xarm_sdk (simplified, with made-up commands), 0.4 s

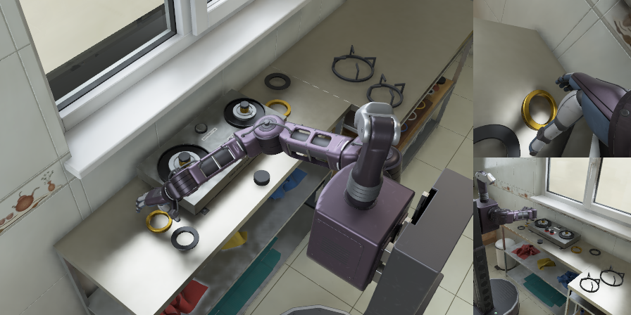R 577 116 26, 0 0 -100, 94 34 0, 81, tips 12 -24 96, 18 100 98, 3 101 99, -11 100 97, -24 91 83. Base. Camera -135 659 1232, 41 -53 -74, -79 -61 0
arm.set_servo_cartesian([577.0, 116.3, 25.5, 180.0, 0.1, 110.0])
arm.set_gripper_position(850)
arm.move_thumb(12.4, -23.7, 95.8)
arm.move_index(17.6, 100.1, 97.6)
arm.move_middle(3.5, 100.6, 98.6)
arm.move_ring(-10.6, 99.6, 97.0)
arm.move_little(-23.5, 91.2, 83.5)
base.move(0.0, 0.0, 0.0)

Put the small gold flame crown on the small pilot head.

arm.set_servo_cartesian([576.2, 117.1, 23.0, 180.1, 0.3, 110.3])
arm.move_thumb(12.6, -14.1, 101.8)
arm.move_index(17.6, 90.6, 103.4)
arm.move_middle(3.5, 90.5, 104.6)
arm.move_ring(-10.6, 91.0, 101.7)
arm.move_little(-23.8, 88.8, 84.7)
base.move(0.0, 0.1, 0.0)
